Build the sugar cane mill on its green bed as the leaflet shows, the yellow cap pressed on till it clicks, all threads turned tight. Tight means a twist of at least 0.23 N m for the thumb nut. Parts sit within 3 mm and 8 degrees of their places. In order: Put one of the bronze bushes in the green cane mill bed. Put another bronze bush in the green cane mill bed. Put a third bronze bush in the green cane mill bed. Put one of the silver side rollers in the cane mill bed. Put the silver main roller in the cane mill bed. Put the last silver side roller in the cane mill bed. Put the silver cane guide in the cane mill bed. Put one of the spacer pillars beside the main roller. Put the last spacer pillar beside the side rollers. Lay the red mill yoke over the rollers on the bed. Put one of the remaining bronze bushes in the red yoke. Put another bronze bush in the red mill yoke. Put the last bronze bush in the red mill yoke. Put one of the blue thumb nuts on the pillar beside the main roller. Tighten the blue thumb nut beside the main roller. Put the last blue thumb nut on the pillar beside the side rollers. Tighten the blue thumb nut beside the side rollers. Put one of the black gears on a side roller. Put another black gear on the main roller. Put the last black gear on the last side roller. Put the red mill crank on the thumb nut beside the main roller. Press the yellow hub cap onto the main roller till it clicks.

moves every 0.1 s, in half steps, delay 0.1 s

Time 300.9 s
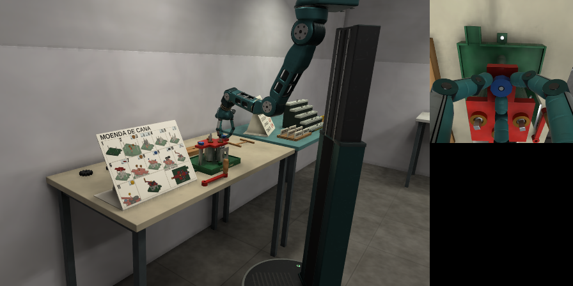C515 R518601679500600501541500409028t500477652i519511653m481511652e570548614

R499500498498562501500t500508498i491495496m507496497
R499500498500598500500t500515494i483490491m515491492
R500500500500614500500t500517492i482489489m517490490
R500500500500618500500t500518491i481489488m518489489
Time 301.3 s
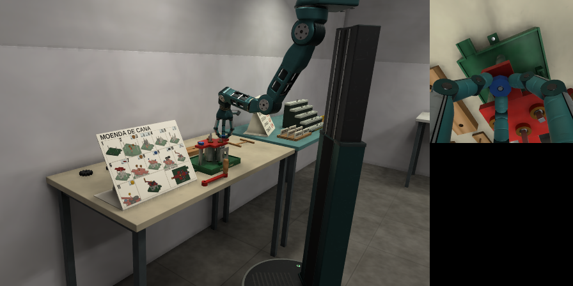C515 R518601678500600500501500400024t500478653i517510652m483510651e566546616

R500500500500620500500t500519491i479488487m520488488
R500500500499620498500t500521489i477486485m522487486
R500500500499620498500t500524487i474485482m525486483
R500498500500620500500t500526486i471483480m527484481
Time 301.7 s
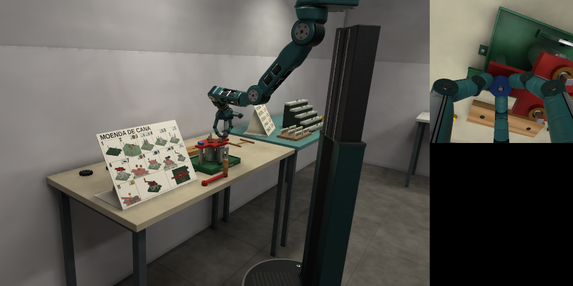C515 R517601679500600500417500444022t500479652i517510651m484509651e554537624

R502498499500620500500i472483480m526484481
R502498499501620502500
R503498496503620505500
R503498496504620507500
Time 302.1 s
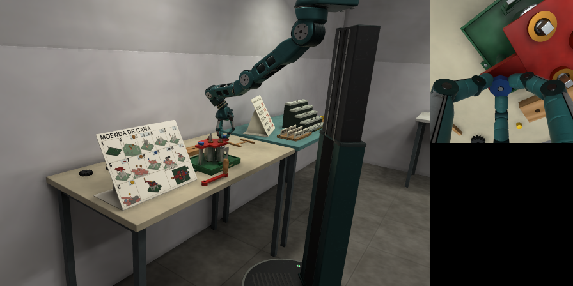C515 R517601679499600502404499528022t500479652i517510651m484509651e545521638

R503498496501618506500
R501498497497620504500
R501498497494620501500
R499498498493620499500
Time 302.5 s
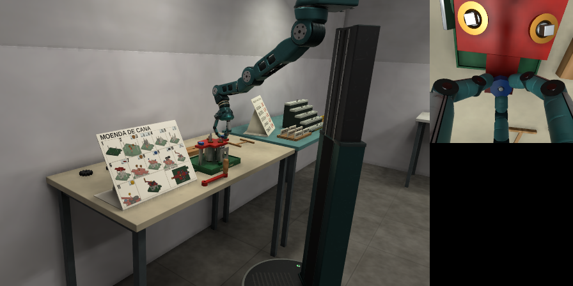C515 R518601679499600504460496592022t500479652i517510651m484509651e548518644

R499500498496616500500
R499500498499612503500
R498498496502612504500
R498500496501616502500t500525486m525485482
